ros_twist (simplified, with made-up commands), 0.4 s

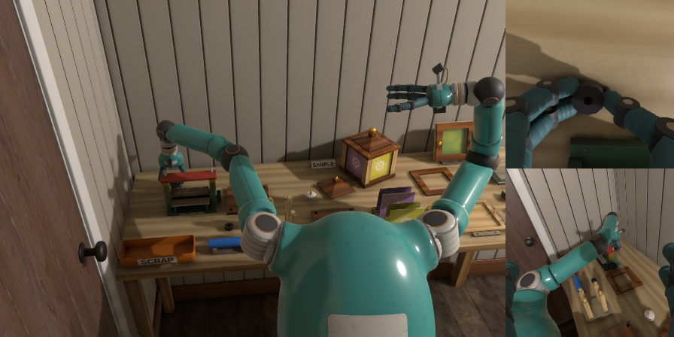R 311 -123 1294, 22 96 -19, 96 -25 -16, 126, tips 0 -75 146, 12 74 147, -12 74 147. L 590 560 818, 1 1 -100, 9 -100 -1, 21, tips 0 19 145, 12 -18 147, -12 -19 146. Base. Camera -812 234 1878, 81 2 -58, 0 -100 -3

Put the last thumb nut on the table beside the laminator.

right_twist: {linear: {x: 0.000, y: 0.000, z: 0.000}, angular: {x: 0.00, y: 0.00, z: 0.00}}
right_gripper: {position: 0.126}
right_thumb: {thumb_x: 0.000, thumb_y: 0.000, thumb_z: 0.000}
right_index: {index_x: 0.000, index_y: 0.000, index_z: 0.000}
right_middle: {middle_x: 0.000, middle_y: 0.000, middle_z: 0.000}
left_twist: {linear: {x: 0.000, y: 0.000, z: 0.009}, angular: {x: 0.00, y: 0.00, z: -0.02}}
left_gripper: {position: 0.027}
left_thumb: {thumb_x: 0.000, thumb_y: 0.028, thumb_z: 0.006}
left_index: {index_x: 0.000, index_y: -0.022, index_z: 0.005}
left_middle: {middle_x: 0.000, middle_y: -0.025, middle_z: 0.005}
cmd_vel: {linear: {x: 0.000, y: 0.000}, angular: {z: 0.000}}
